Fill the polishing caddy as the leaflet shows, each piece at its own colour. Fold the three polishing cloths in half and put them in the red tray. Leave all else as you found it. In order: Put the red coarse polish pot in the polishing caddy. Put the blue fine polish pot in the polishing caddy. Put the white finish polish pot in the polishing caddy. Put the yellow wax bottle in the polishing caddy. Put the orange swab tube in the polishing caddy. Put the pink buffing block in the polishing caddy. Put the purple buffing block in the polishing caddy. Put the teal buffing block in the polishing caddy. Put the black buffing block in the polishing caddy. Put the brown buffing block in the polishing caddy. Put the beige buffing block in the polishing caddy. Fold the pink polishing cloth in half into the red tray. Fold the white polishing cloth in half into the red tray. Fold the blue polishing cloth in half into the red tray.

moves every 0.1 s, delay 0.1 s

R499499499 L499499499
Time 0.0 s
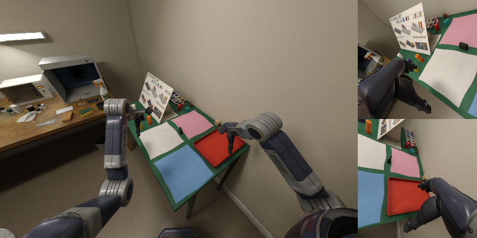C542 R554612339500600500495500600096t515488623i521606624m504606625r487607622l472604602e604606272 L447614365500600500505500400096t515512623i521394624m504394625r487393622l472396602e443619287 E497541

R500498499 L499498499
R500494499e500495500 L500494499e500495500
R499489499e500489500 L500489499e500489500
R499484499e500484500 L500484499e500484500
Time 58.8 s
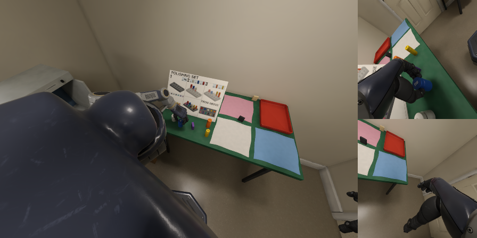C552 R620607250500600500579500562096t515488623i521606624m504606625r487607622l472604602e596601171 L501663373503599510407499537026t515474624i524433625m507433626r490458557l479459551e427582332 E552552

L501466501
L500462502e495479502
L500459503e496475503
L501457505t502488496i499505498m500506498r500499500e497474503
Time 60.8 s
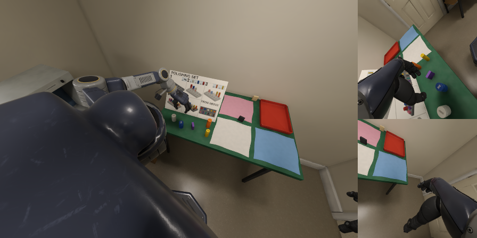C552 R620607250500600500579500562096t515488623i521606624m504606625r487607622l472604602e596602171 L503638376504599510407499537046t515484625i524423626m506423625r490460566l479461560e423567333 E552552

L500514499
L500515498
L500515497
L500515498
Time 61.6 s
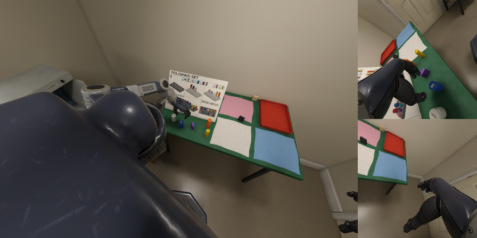C552 R620607250500600500579500562096t515488623i521606624m504606625r487607622l472604602e596601171 L503651376504599512407500537046t515484625i524423626m506422625r490460566l479461560e425575333 E552552

L500512498
L500511498
L500510498
L500509499501500499500
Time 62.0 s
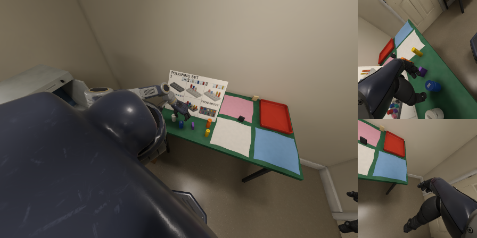C552 R620607250500600500579500562096t515488623i521606624m504606625r487607622l472604602e596602171 L503657375504599512407500537046t515484625i524423626m506422625r490460566l479461560e426578333 E552552

L500508499
L499506498
hold
hold
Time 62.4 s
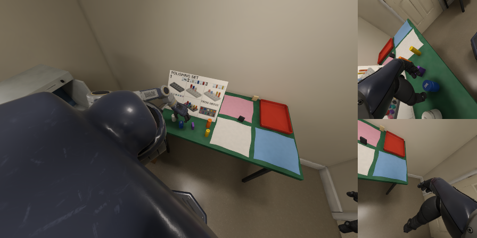C552 R620607250500600500579500562096t515488623i521606624m504606625r487607622l472604602e596602171 L503660375505599513407500537046t515484625i524423626m506422625r490460566l479461560e426581332 E552552

L500499499
hold
L500501499
L500505499
L500510499
L499514499e505506502
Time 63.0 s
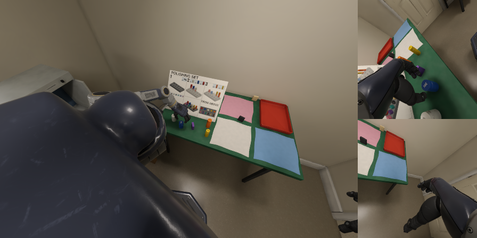C552 R620607250500600500579500562096t515488623i521606624m504606625r487607622l472604602e596602171 L503662375505599513407500537046t515484625i524423626m506422625r490460566l479461560e426582332 E552552

L499516500
L500517500
L500517499
L499514499
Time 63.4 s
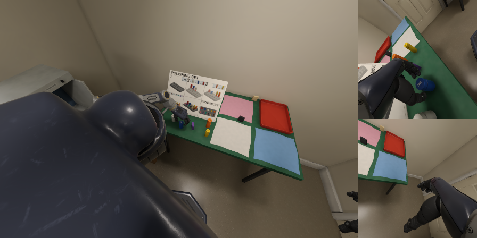C552 R620607250500600500579500562096t515488623i521606624m504606625r487607622l472604602e596602171 L503671375505599513407500537046t515484625i524423626m506422625r490460566l479461560e429587332 E552552

L499510498
hold
hold
L500499499
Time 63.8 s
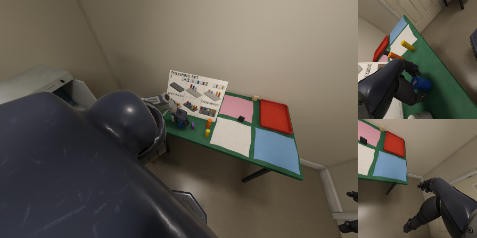C552 R620607250500600500579500562096t515488623i521606624m504606625r487607622l472604602e596602171 L503673375505599513407500537046t515484625i524423626m506422625r490460566l479461560e430589331 E552552

hold
Lt500493500i500506500m500505500
hold
Li500506500m500505500
Lt500495500i500506500m500505500
Lt500495500i500506500m500505500
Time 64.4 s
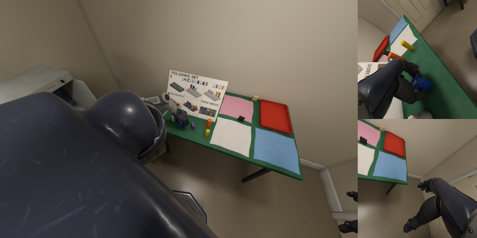C552 R620607250500600500579500562096t515488623i521606624m504606625r487607622l472604602e596602171 L503673375505599513407500537034t515477625i524429626m506428625r490460566l479461560e430589331 E552552

Lt500498500i500506500m500505500
Lt500500499i500501500m500505500
Li500500499m500505500
Lt500496499i500503499m500501499
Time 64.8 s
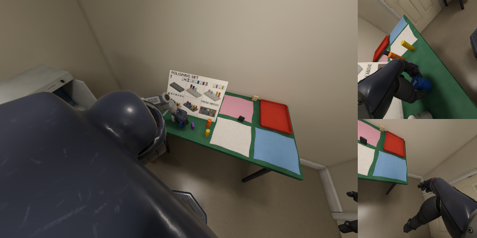C552 R620607250500600500579500562096t515488623i521606624m504606625r487607622l472604602e596602171 L503673375505599513407500537030t515478625i524432626m506433626r490460566l479461560e430589331 E552552

Lt501489498i499507498m500502498r500500499l500500499
Lt501484497i499509499m500504498r500500497l500500497
Lm500505498
Li499508498r500500497
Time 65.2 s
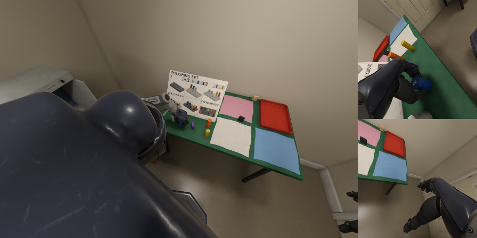C552 R620607250500600500579500562096t515488623i521606624m504606625r487607622l472604602e596602171 L503673375505599513407500537028t515476624i524433626m506433625r490460565l479461559e430589331 E552552

Lt501486497i499509497m500506498r500500497l501499498
Lt501485497l501499498
Lr500500497l501499498
Lt502484496r500499497l500500498
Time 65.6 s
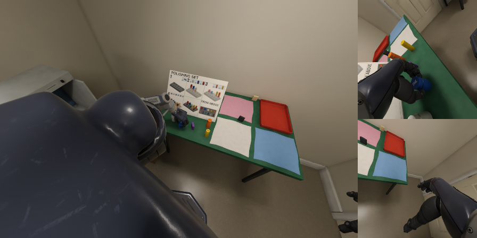C552 R620607250500600500579500562096t515488623i521606624m504606625r487607622l472604602e596602171 L503673375505599513407500537027t515476624i525434625m507434625r490460561l479460555e430589331 E552552

Li498509498m499506498l500500498
Lt503483496r500499497l500500498
Ll500499498
Li498510497r500499498
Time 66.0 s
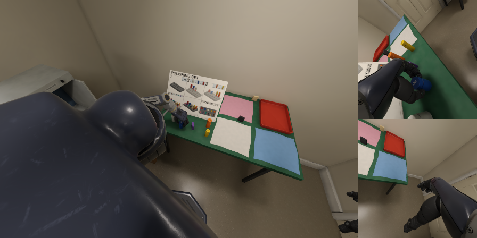C552 R620607250500600500579500562096t515488623i521606624m504606625r487607622l472604602e596602171 L503673375505599513407500537027t515475624i524433626m506434625r490459558l479459553e430589331 E552552

Ll500499499
L500498499t502483496i498511497m500507498r500499499
L500497499t502482495
L499496500
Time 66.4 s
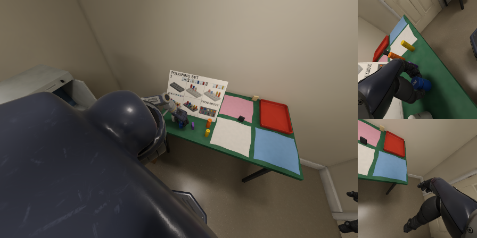C552 R620607250500600500579500562096t515488623i521606624m504606625r487607622l472604602e596602171 L503673375505599513407500537027t515475625i524433626m506434625r490458556l478458551e430589331 E552552

L499495499
L500494499
L500494499
L500493499e499494503
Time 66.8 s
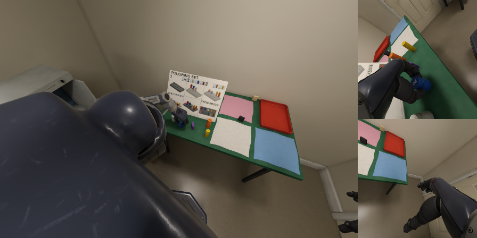C552 R620607250500600500579500562096t515488623i521606624m504606625r487607622l472604602e596602171 L503671375505599513407500537027t515475624i524433626m506434625r490458556l478458551e429588331 E552552

L499492499e499493503
L499492499
L500493499
L500494499
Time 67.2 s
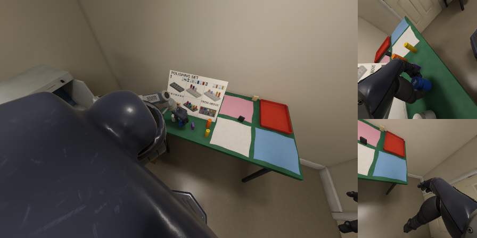C552 R620607250500600500579500562096t515488623i521606624m504606625r487607622l472604602e596602171 L503669375505599513407500537027t515475624i524433626m506434625r490458556l478458551e428586332 E552552

hold
L499498499
hold
hold
L500493500
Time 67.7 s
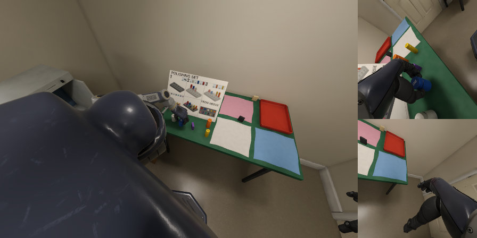C552 R620607250500600500579500562096t515488623i521606624m504606625r487607622l472604602e596602171 L503667375505599513407500537027t515475624i524433626m506434625r490458556l478458551e428585332 E552552

L500488501
L500486501
L500486501
L500484502
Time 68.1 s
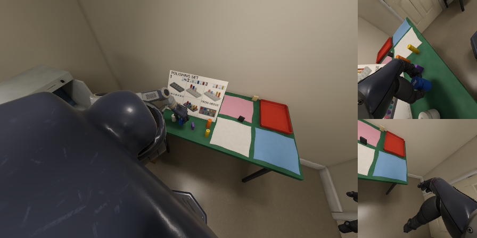C552 R620607250500600500579500562096t515488623i521606624m504606625r487607622l472604602e596602171 L503664376505599513407500537027t515475624i524433626m506434625r490458556l478458551e427583332 E552552

L500483502e499489504
L500483502e499488504
L500482502t501482496i499512497e499488504
L500480502
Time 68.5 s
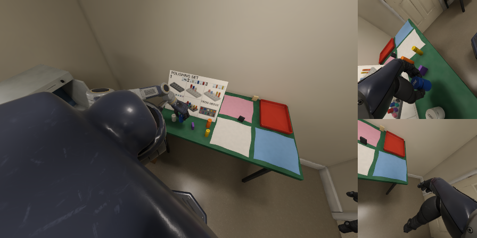C552 R620607250500600500579500562096t515488623i521606624m504606625r487607622l472604602e596602171 L503656377505599513407500537027t515475624i524433626m506434625r490458556l478458551e426577333 E552552

L500479502
L500477502
L500476502
L500475503
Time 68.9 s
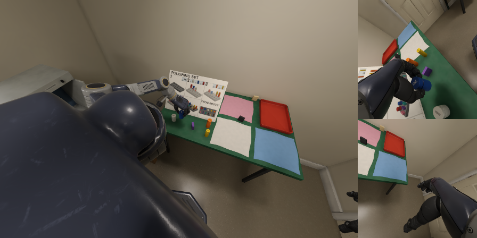C552 R620607250500600500579500562096t515488623i521606624m504606625r487607622l472604602e596601171 L503648378505599513407500537027t514475625i525434626m506434625r490458556l478458551e425574333 E552552

L500475503e500486503
L500474503e500484503
L500474503e501483504
L500473503
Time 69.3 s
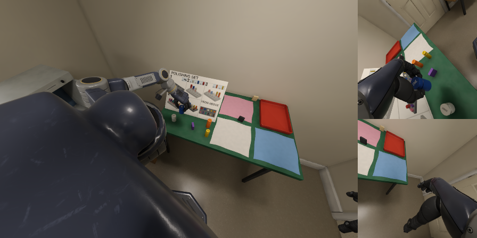C552 R620607250500600500579500562096t515488623i521606624m504606625r487607622l472604602e596602171 L503637380505599513407500537027t514475625i525434626m506434625r490458556l478458551e425568334 E552552

L501473503
L500474504
L500474503
L500475503e502486503
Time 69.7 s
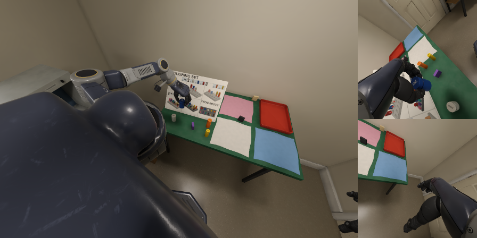C552 R620607250500600500579500562096t515488623i521606624m504606625r487607622l472604602e596602171 L504625382505599513407500537027t514475625i525434626m506434625r490458556l478458551e425562335 E552552

L500476503e503486503
L500477502e503489503
L500478502e503488502
L500480502t503482495
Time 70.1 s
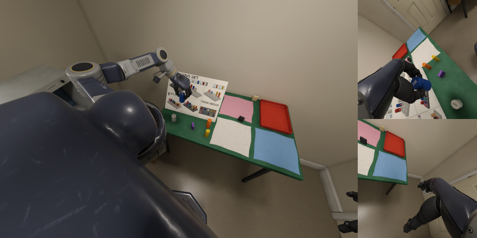C552 R620607250500600500579500562096t515488623i521606624m504606625r487607622l472604602e595602170 L504616384505599513407500537027t514475625i525434626m506434625r490458556l478458551e425557335 E552552

L500481502
L500482502
L500484501
L500484501
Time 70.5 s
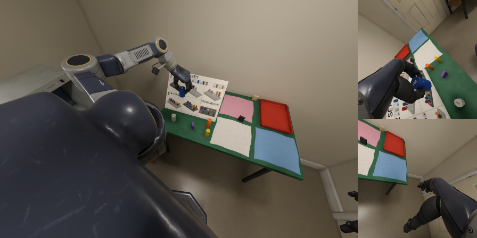C552 R620606250500600500579500562096t515488623i521606624m504606625r487607622l472604602e596601171 L504606385505599513407500537027t515475625i525434626m506434625r490458556l478458551e426552336 E552552

L499485501
L500486501e503492502
L500487501i497512496e503492502
Le502495501
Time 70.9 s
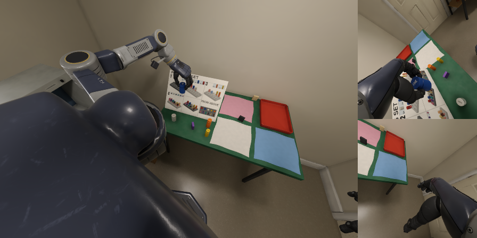C552 R620606250500600500579500562096t515488623i521606624m504606625r487607622l472604602e596601171 L504600386505599513407500537027t515475625i525434626m506434625r490458556l478458551e427549336 E552552

hold
L500499498
hold
hold
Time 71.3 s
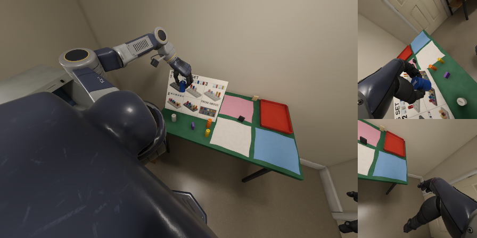C552 R620607250500600500579500562096t515488623i521606624m504606625r487607622l472604602e596602171 L504599386505599513407500537027t515476625i523434626m506434625r490458556l478458551e427548336 E552552

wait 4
L499499498 B502501500
B507506500
B515513500
B522519501
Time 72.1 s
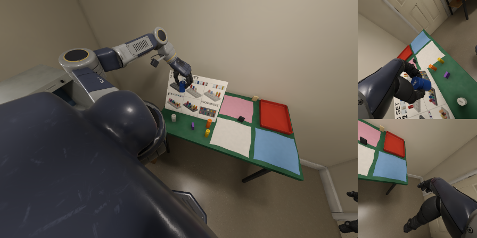C552 R620607251500600500579500562096t515488623i521606624m504606625r487607622l472604602e596602172 L504598387505599513407500537027t515476625i523434626m506434625r490458556l478458551e427548337 E552552

L500503505 B529525501
B536530501
B542535501
B545538501
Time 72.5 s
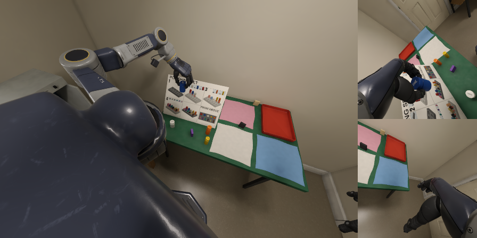C552 R620607251500600500579500562096t515488623i521606624m504606625r487607622l472604602e597602175 L504599387505599513407500537027t515476625i523434626m506434625r490458556l478458551e428548340 E552552

B548540501
B550542501
B551543501
B551543501
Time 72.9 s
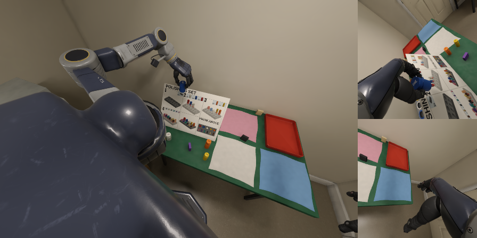C552 R620607251500600500579500562096t515488623i521606624m504606625r487607622l472604602e597601175 L504599387505599513407500537027t515476625i523434626m506434625r490458556l478458551e428548340 E552552

B550542501
Lt501482495m500506498 B547539501
B542536501
B537532501
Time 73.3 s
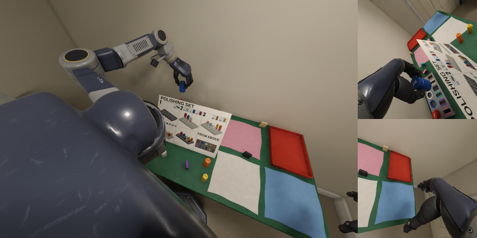C552 R620607250500600500579500562096t515488623i521606624m504606625r487607622l472604602e596601170 L504599386505599513407500537027t515476625i523434626m506434625r490458556l478458551e427548335 E552552

B532527501
B525521500
B518515500
B510508500
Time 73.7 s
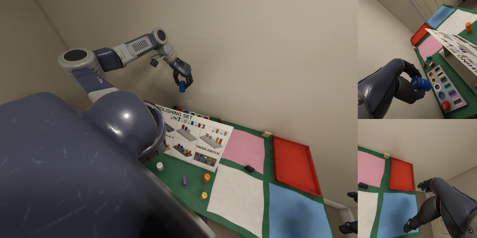C553 R620607250500600500579500562096t515488623i521606624m504606625r487607622l472604602e595601169 L504599386505599513407500537027t514476624i523434625m506434625r490458556l478458551e426548335 E552552

hold
hold
hold
hold
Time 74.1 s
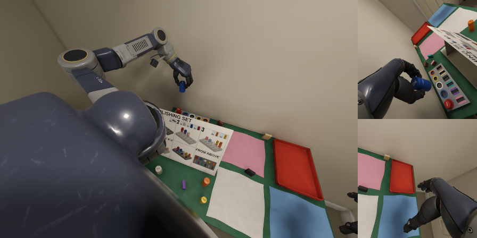C552 R620607250500600500579500562096t515488623i521606624m504606625r487607622l472604602e595602170 L504599386505599513407500537027t514476624i523434625m506434625r490458556l478458551e426548335 E552552

hold
hold
hold
hold
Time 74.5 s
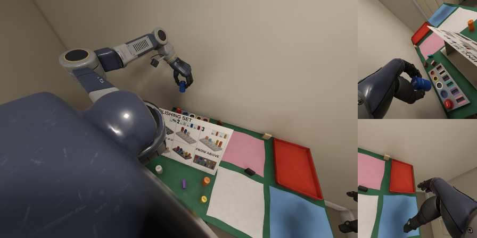C552 R620607250500600500579500562096t515488623i521606624m504606625r487607622l472604602e596601170 L504599386505599513407500537027t514476624i523434625m506434625r490458556l478458551e427548336 E552552

hold
hold
L502504501500499500500
L503510503500498500500
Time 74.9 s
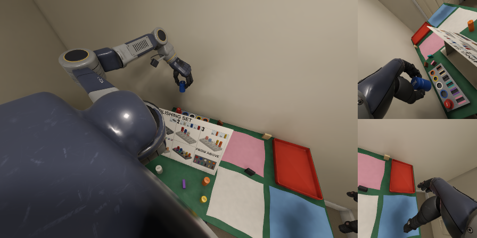C552 R620607250500600500579500562096t515488623i521606624m504606625r487607622l472604602e596601171 L504599386505599513407500537027t514476624i523434625m506434625r490458556l478458551e427548336 E552552

L503512503500498500500
L503512503500497500500
L504513504501497499500
L504514504501497499500e503505503
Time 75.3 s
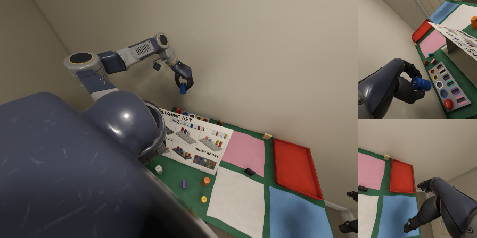C552 R620607250500600500579500562096t515488623i521606624m504606625r487607622l472604602e596601170 L505604388505599513406500534027t514476624i523434625m506434625r490458556l478458551e428551337 E552552

L504515504500497500500
L504517504500496500500
L505520505500496499500
L504520505501496499500
